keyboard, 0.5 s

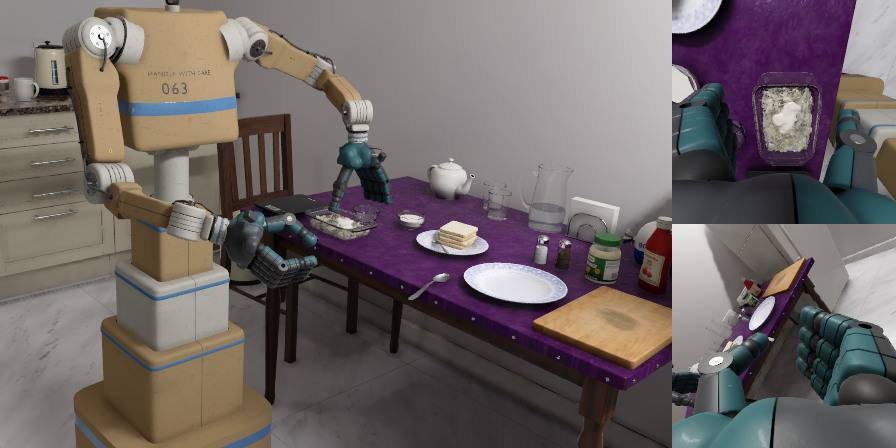R -39 589 1547, 96 26 11, -11 69 -72, 44, tips 0 -36 180, 43 33 183, 14 33 183, -14 33 183, -43 33 183. L 101 641 2176, 5 100 -6, -73 0 -68, 156, tips 0 96 180, 43 -93 183, 14 -93 183, -14 -93 183, -43 -93 183. Camera 765, 2 32 95, 100 -6 0

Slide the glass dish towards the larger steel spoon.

L> a8 f34 w5 e1
